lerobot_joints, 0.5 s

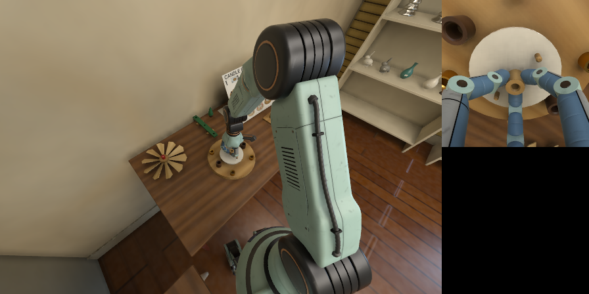R joints 1 32 112 -1 29 -124, 443 -13 61, 0 -1 -100, -55 83 -1, 15, tips 0 -16 146, 14 8 146, -13 8 146. Torso joints 284. Base. Camera 40 186 725, 55 -19 -82, -33 -94 0
{"j1.pos": 1.3, "j2.pos": 31.9, "j3.pos": 112.0, "j4.pos": -0.5, "j5.pos": 28.8, "j6.pos": -124.3, "grip.pos": 11, "thumb_x.pos": 0.0, "thumb_y.pos": -16.0, "thumb_z.pos": 146.1, "index_x.pos": 13.5, "index_y.pos": 7.7, "index_z.pos": 146.2, "middle_x.pos": -13.3, "middle_y.pos": 7.7, "middle_z.pos": 146.2, "t1.pos": 284.3, "forward.pos": 0.0, "left.pos": 0.0, "turn_left.pos": 0.0}

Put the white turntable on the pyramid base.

{"j1.pos": 1.3, "j2.pos": 32.0, "j3.pos": 112.0, "j4.pos": -0.5, "j5.pos": 28.7, "j6.pos": -124.2, "grip.pos": 30, "thumb_x.pos": 0.0, "thumb_y.pos": -30.2, "thumb_z.pos": 146.4, "index_x.pos": 25.8, "index_y.pos": 14.7, "index_z.pos": 146.5, "middle_x.pos": -25.7, "middle_y.pos": 15.1, "middle_z.pos": 146.6, "t1.pos": 284.2, "forward.pos": 0.0, "left.pos": 0.0, "turn_left.pos": 0.0}
